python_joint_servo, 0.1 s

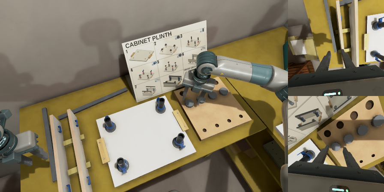R joints 86 48 -79 107 -90 98 -79, 584 -266 71, 0 1 -100, -68 -74 0, 60. L joints 131 63 -124 108 107 -88 39, 532 422 169, 0 0 -100, 0 -100 0, 44. Torso joints 605. Base. Camera 245 114 817, 50 -19 -84, -37 -93 -1
right.servo_j([1.501, 0.839, -1.385, 1.872, -1.575, 1.707, -1.371])
right.gripper.move(0.060)
left.servo_j([2.292, 1.104, -2.168, 1.885, 1.874, -1.536, 0.683])
left.gripper.move(0.044)
torso.move(0.605)
base.move(0.000, 0.000, 0.000)

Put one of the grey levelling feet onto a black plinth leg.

right.servo_j([1.494, 0.839, -1.388, 1.874, -1.585, 1.699, -1.372])
